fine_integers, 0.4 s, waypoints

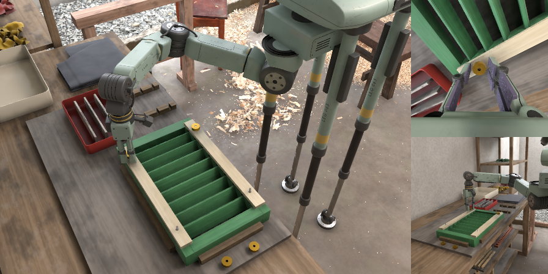R 747 -65 101, 0 0 -100, 54 84 0, 35. Base. Camera 1007 747 981, -39 -59 -71, -83 56 0
74698,-6504,10137,-8788,-30126,27,3537,0,0,0

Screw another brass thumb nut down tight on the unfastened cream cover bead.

74745,-6531,10163,3232,-31229,64,40,-3,-5,0
